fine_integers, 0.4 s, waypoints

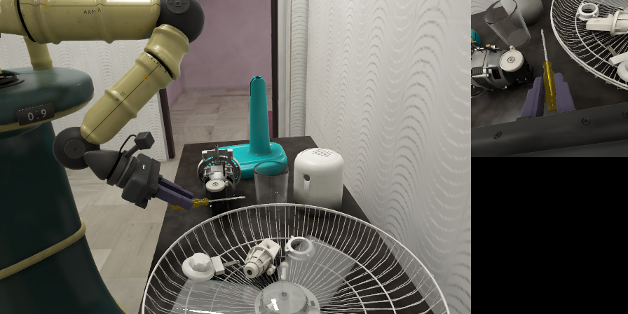R 386 205 835, 49 63 -60, 77 -63 -4, 16. Camera 865 -138 1181, -64 65 -41, 73 68 -6
38608,20529,83518,-22646,-10489,-11031,1622

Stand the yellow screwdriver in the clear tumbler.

40822,25397,90377,-22798,-4695,-7830,0
